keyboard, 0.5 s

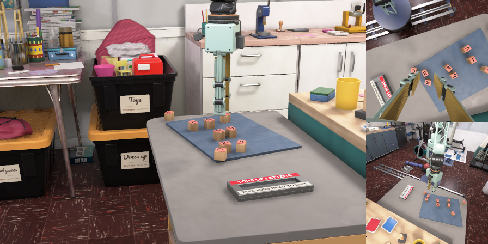R 110 361 1343, -1 100 -2, 27 2 96, 48. Base. Camera 1225, 0 29 96, 100 2 0

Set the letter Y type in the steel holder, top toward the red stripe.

> d20 f46 w138 e11
